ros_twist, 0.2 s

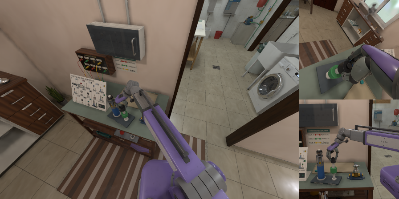R 503 430 209, 0 0 -100, -22 98 0, 33, tips 15 20 122, 24 68 123, 7 67 123, -8 29 64, -17 31 56. Base. Head 4 49. Camera 34 178 863, 65 4 -76, 7 -100 0

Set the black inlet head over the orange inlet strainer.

twist: {linear: {x: 0.000, y: 0.000, z: -0.024}, angular: {x: 0.00, y: 0.00, z: 0.00}}
gripper: {position: 0.018}
thumb: {thumb_x: 0.000, thumb_y: 0.000, thumb_z: 0.000}
index: {index_x: 0.000, index_y: 0.000, index_z: 0.000}
middle: {middle_x: 0.000, middle_y: 0.000, middle_z: 0.000}
ring: {ring_x: 0.000, ring_y: 0.000, ring_z: 0.000}
little: {little_x: 0.000, little_y: 0.000, little_z: 0.000}
cmd_vel: {linear: {x: 0.000, y: 0.000}, angular: {z: 0.00}}
head: {pan: 0.00, tilt: 0.00}
